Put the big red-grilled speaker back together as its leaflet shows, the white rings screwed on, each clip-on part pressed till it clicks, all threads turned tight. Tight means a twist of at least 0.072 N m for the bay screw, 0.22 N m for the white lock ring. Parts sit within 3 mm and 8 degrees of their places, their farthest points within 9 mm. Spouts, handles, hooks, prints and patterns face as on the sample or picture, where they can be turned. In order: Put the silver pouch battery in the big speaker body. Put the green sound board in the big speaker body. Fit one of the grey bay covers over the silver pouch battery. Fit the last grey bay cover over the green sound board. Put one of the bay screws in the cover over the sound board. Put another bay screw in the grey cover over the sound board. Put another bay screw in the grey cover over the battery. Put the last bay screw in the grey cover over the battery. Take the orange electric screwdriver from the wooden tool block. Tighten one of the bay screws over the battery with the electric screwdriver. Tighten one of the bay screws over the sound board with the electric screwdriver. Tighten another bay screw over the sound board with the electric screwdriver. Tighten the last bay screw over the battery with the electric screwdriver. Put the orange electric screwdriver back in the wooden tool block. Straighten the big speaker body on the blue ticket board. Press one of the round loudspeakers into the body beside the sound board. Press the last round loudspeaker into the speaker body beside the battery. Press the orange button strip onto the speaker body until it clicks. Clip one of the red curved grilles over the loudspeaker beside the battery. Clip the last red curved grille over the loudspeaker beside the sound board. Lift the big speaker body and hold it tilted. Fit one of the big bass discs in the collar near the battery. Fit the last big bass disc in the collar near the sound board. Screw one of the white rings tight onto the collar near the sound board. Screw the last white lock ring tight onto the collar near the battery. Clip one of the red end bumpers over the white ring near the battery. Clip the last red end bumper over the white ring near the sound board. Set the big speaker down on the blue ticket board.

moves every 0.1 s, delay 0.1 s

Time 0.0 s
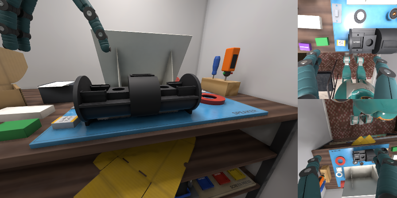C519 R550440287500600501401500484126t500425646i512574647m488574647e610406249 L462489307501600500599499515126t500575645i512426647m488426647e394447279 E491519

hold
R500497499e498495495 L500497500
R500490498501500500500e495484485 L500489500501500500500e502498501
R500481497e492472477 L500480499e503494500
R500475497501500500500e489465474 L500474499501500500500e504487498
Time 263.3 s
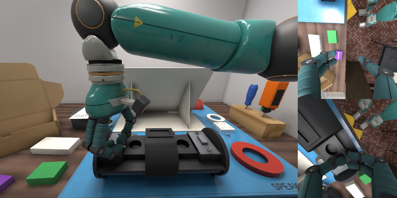C519 R483541298500600500450500413001t500489629i512508631m488507629e557493295 L427523282500600500500500400053t500536646i512465646m488466647e372457231 E491519

R498490496e499489503
R498490497e499486504
R499492498e500488503
Re500493502
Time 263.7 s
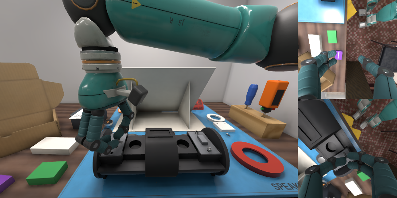C519 R483537296500600500450500413001t500489629i512508631m488507629e557488297 L427523282500600500500500400053t500536646i512465646m488466647e372457231 E491519

R500499500
hold
hold
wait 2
R499500500 B500498502
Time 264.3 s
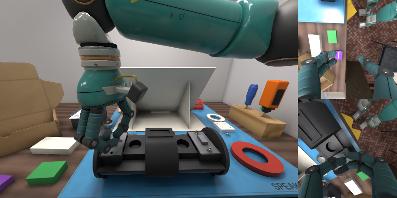C519 R482537296500600500450500413001t500489629i512508631m488507629e557487297 L427523282500600500500500400053t500536646i512465646m488466647e372457231 E491519

R499500500500501500500 B500497503
R499500500 B500495504
R498500501500501500500 B499494505
R497500501 B499493506
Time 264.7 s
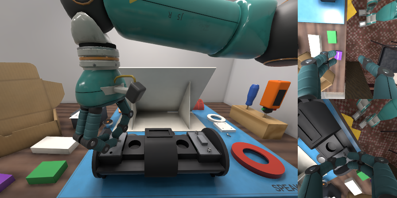C519 R482537297500600500449500414001t500489629i512508631m488507629e556487297 L427523282500600500500500400053t500536646i512465646m488466647e372457230 E491519

R497500500500501500500 B499493507
R497500501500502500500 B499491507
R496500501500502500500 B499490508
R496500501500502500500 B500489510
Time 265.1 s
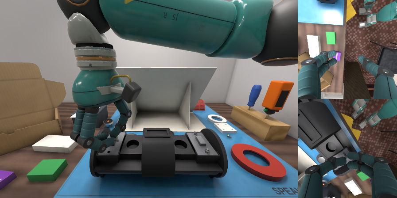C519 R480537297501600500447500415001t500489629i512508631m488507629e554487297 L427523282500600500500500400053t500536646i512465646m488466647e372457231 E491519

R496500501500502500500 B500488511
R495500501500502500500 B499487511
R495500502500503501500 B499487512
R495500501500503501500 B499486512
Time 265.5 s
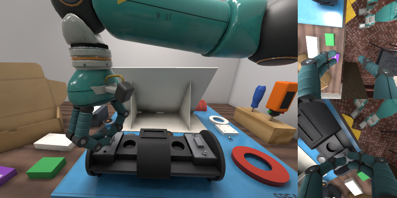C519 R478537298500600500444500417001t500489629i512508631m488507629e552487297 L427523282500600500500500400053t500536646i512465646m488466647e372457231 E491519

R494500501500503500500 B499485513
R494500502500503500500 B499484514
R494500502500503500500 B499484514
R494500502500503500500 B498484514
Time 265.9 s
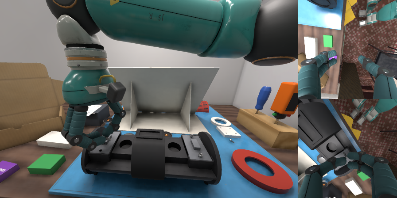C519 R476537298500600500441500419001t500489629i512508631m488507629e550487296 L427523282500600500500500400053t500536646i512465646m488466647e372457231 E491519

R494500502500503500500 B498484514
R494500502500502500500 B499484514
R494500502501503500500 B499484515
R494500503500503500500 B499483515
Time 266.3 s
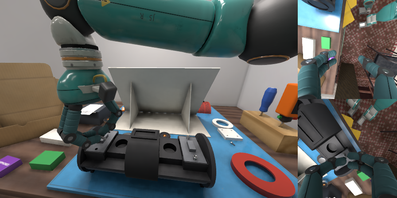C519 R473537299500600500437500422001t500489629i512508631m488507629e547486296 L427523282500600500500500400053t500536646i512465646m488466647e372457231 E491519

R494500502500503500500 B499483514
R494500502500503500500 B499484514
R494500502500503500500 B499484514
R494500503500503500500 B499484514
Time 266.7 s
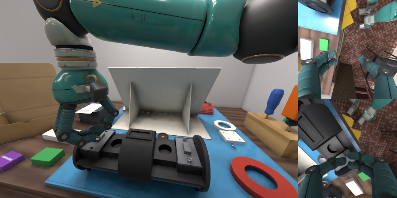C519 R470537300500600500434500425001t500489629i512508631m488507629e544486295 L427523282500600500500500400053t500536646i512465646m488466647e371457231 E491519

R494500503 B499485513
R495500502500502500500 B499486512
R495500502500503500500 B499487512
R495500502 B499487512
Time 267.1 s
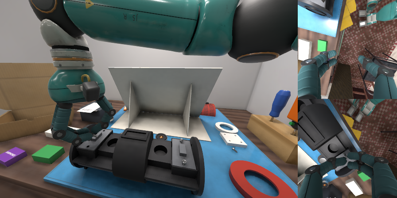C519 R468537301501600499431500428001t500489629i512508631m488507629e542486295 L427523282500600500500500400053t500536646i512465646m488466647e372457231 E491519

R496500502501502500500 B499488511
R496500502501502500500 B499489509
R496500502500502500500 B499490508
R496500501500502500500 B499491508
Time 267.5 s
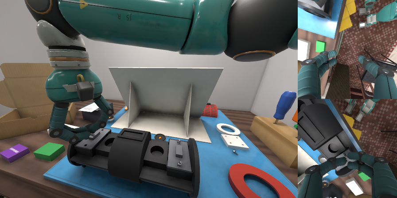C519 R466537302501600500429500430001t500489629i512508631m488507629e540485294 L427523282500600500500500400053t500536646i512465646m488466647e372457231 E491519

R497500501 B499492508
R498500501500501500500 B499493506
R498500501 B500494505
R498500501500501500500 B500495504
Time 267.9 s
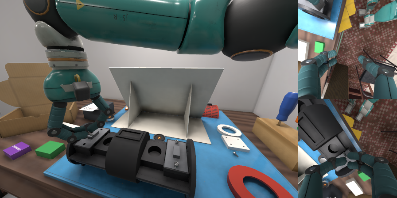C519 R465537303500600500427500431001t500489629i512508631m488507629e539485294 L427523282500600500500500400053t500536646i512465646m488466647e372457231 E491519

B500496503
hold
hold
R499500500
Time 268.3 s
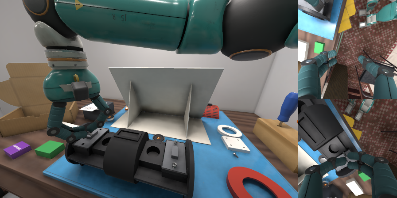C519 R465537303500600500427500432001t500489629i512508631m488507629e538485294 L427523282500600500500500400053t500536646i512465646m488466647e372457231 E491519

hold
hold
hold
R500500500500478500500
R500500500500457500500
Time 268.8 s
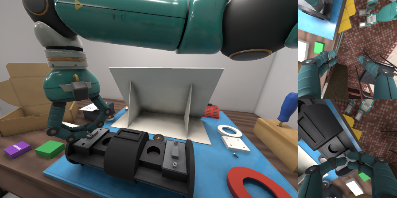C519 R465537303500600500430500429001t500489629i512508631m488507629e538485294 L427523282500600500500500400053t500536646i512465646m488466647e372457231 E491519

R500500500499450500500t500501500i500497498m500500501
R500500500499449500500
R500500500500449501500
R500500500500449501500
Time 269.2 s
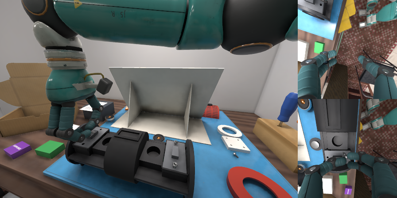C519 R464537303501600500498500400001t500489630i512508630m488507630e539482294 L427523282500600500500500400053t500536646i512465646m488466647e372457231 E491519

R500500500499449500500
R500500500499449500500
R500500500500448500500
R500500500500448501500
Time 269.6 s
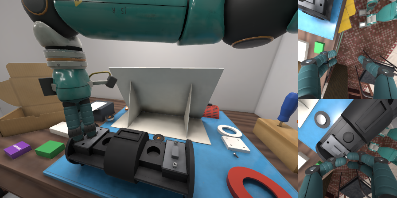C519 R464537303501600500562500421001t500489630i512508630m488507630e538480295 L427523282500600500500500400053t500536646i512465646m488466647e372457231 E491519

R500500500499449501500
R500500500499449500500
R500500500500449500500
R500500500500449500500
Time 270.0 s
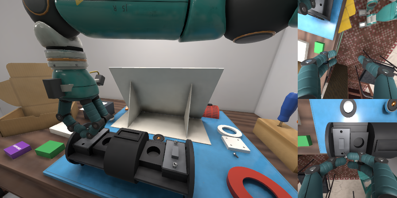C519 R464537303501600500600499497001t500489630i512508630m488507630e539478295 L427523282500600500500500400053t500536646i512465646m488466647e372457231 E491519

R500500500500449501500
R500500500499449501500
R500500500499449500500
R500500501500449500500
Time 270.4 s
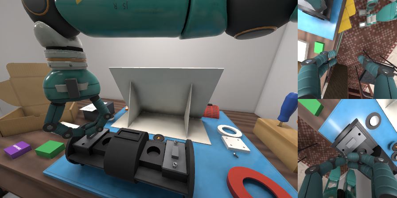C519 R464537303500600500573500568001t500489630i512508630m488507630e539477295 L427523282500600500500500400053t500536646i512465646m488466647e372457231 E491519

R500500500500449500500
R501500500500449500500
R500500500499449501500t500502499i500498500
R500500500499448501500
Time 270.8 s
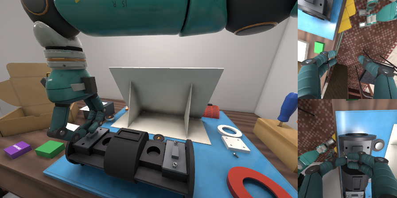C519 R465537303500600501514499599001t500489630i512508630m488507630e539476295 L427523282500600500500500400053t500536646i512465646m488466647e372457231 E491519

R500500500500449500500
R500500500500452500500
R499500500502467501500e501502500
R499500501506484502500
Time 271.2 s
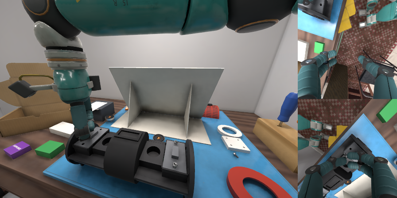C519 R465537303500600500442500581000t500490629i512508631m488507630e539475295 L427523282500600500500500400053t500536646i512465646m488466647e372457231 E491519

R499501500509490502500t500502499
R499501500510489503500m500499500
R498501500511488503500
R498501501512489502500
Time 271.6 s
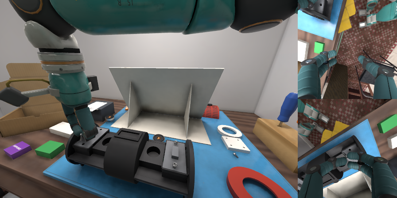C519 R464537303495599514424487564000t500490629i512508631m488507630e542474296 L427523282500600500500500400053t500536646i512465646m488466647e372457231 E491519

R498501501512489502500t500501500i500497498
R498501500512488502500t500501500i500498499
R498501500512488501500
R498501501512489500500i500499500m500499500
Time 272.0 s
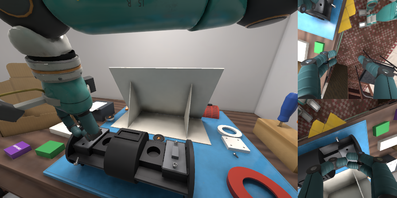C519 R463538304488594531415474545000t500492629i512505630m488506630e543472296 L427523282500600500500500400053t500536646i512465646m488466647e372457231 E491519

R499501501508494500500t500501500
hold
R500500500
Ri500499500m500499500
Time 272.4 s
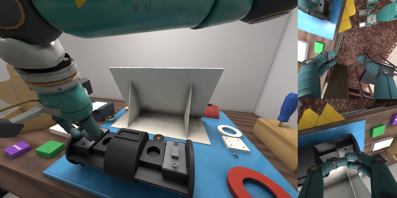C519 R462538304485591539411471536000t500493629i512505630m488506630e543472296 L427523282500600500500500400053t500536646i512465646m488466647e372457231 E491519

hold
Rt500501500
hold
hold
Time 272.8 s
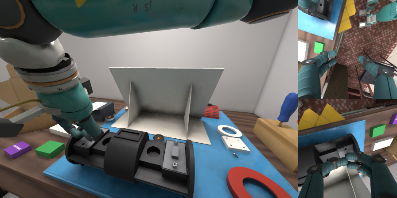C519 R462538304485591538412471536000t500493629i512504630m488505630e543472296 L427523282500600500500500400053t500536646i512465646m488466647e372457231 E491519

Ri500499500
hold
hold
Rm500499500
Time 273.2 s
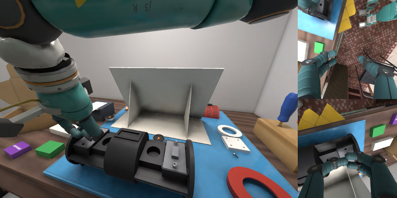C519 R462538304485591538412471536000t500493629i512504630m488505630e543472296 L427523282500600500500500400053t500536646i512465646m488466647e372457231 E491519

hold
hold
R500497500499501500500t500500499i500501500m500501500
R500492500497502500500t500496500i500505500m500505500
R502485498494505500500t500492501i500510500m500509500
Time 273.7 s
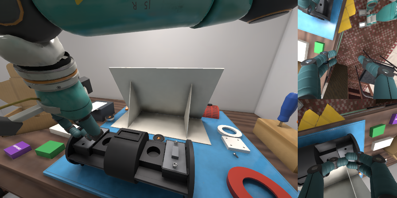C519 R462536304486592537412471538000t500492628i512505630m488506630e543471296 L427523282500600500500500400053t500536646i512465646m488466647e372457231 E491519

R505478494491510500500t500491501i500510500m500510500
R512478485488513500500
R520482476487514499500
R525486471486515498500
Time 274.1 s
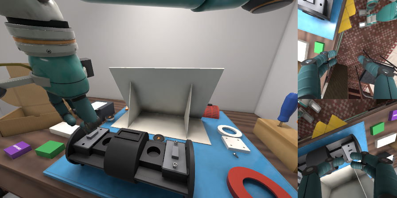C519 R467528297491597523421479557014t500484629i512515630m488515630e546467297 L427523282500600500500500400053t500536646i512465646m488466647e372457231 E491519

R525487469486516498500
R523488471488515497500
R521489474489513497500
R516492480491510497500
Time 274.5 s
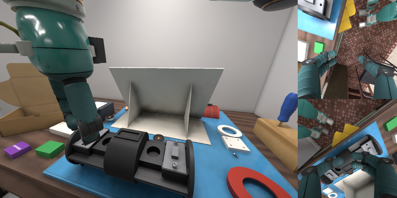C519 R477523285497600508434492574015t500483629i512515630m488516630e551467298 L427523282500600500500500400053t500536646i512465646m488466647e372457231 E491519

R511495488494507498500
R505497493497503499500
R501499497499501499500
hold
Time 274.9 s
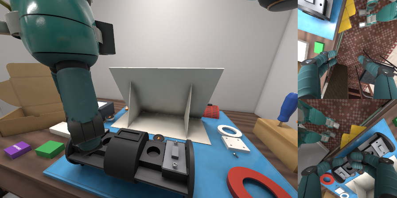C519 R481521280500600500441500580015t500483629i512515630m488516630e553467298 L427523282500600500500500400053t500536646i512465646m488466647e372457231 E491519

hold
hold
hold
B497501496
B490505484
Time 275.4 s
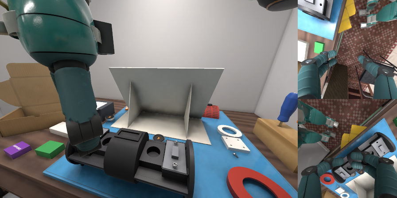C519 R481521280500600500441500580015t500483629i512515630m488516630e553466298 L427523282500600500500500400053t500536646i512465646m488466647e372457230 E491519

R500499499 B480510468
B471515454
B464518443
B460521435
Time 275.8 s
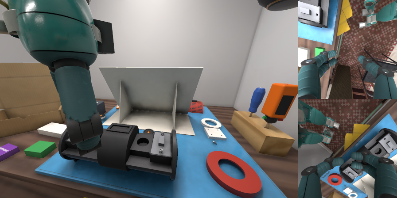C519 R481520280500600500441500580015t500483629i512515630m488516630e553466298 L427523282500600500500500400053t500536646i512465646m488466647e372457231 E491519

B457523431
B457523431
B460521435
B465519442
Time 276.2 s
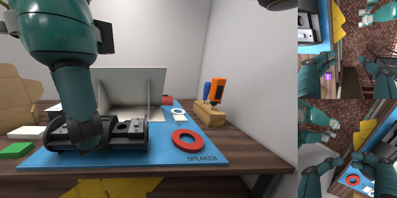C519 R481520280500600500441500580015t500483629i512515630m488516630e553466299 L427523282500600500500500400053t500536646i512465646m488466647e372458231 E491519

B471516452
R500501502 B479511465
B488506480
B494502491
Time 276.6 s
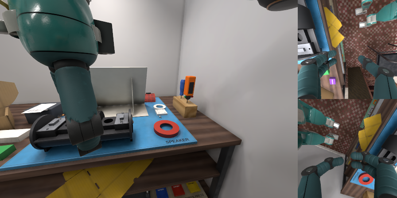C519 R481521280500600500441500580015t500483629i512515630m488516630e554467299 L427523282500600500500500400053t500536646i512465646m488466647e373458231 E491519

B490503487
B477507472
B464512456
B454517444
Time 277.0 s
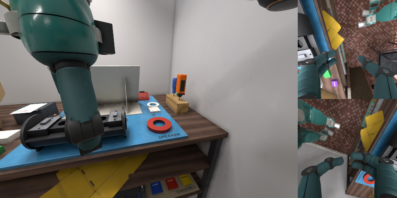C519 R481521280500600499441500580015t500483629i512515630m488516630e553466297 L427523282500600499500499400053t500536646i512465646m488466647e372457230 E491519

B447520436
B445521432
B447520433
B451518439
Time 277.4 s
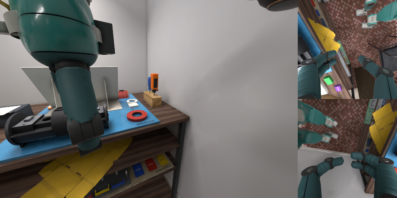C519 R481521280500600500441500580015t500483629i512515630m488516630e553467299 L427523282500600500500500400053t500536646i512465646m488466647e372457231 E491519

B459515449
B469511461
B482507476
hold
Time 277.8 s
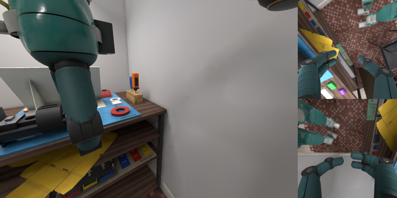C519 R481521280500600500441500580015t500483629i512515630m488516630e553467301 L427523282500600500500500400053t500536646i512465646m488466647e372458231 E491519

hold
hold
hold
hold
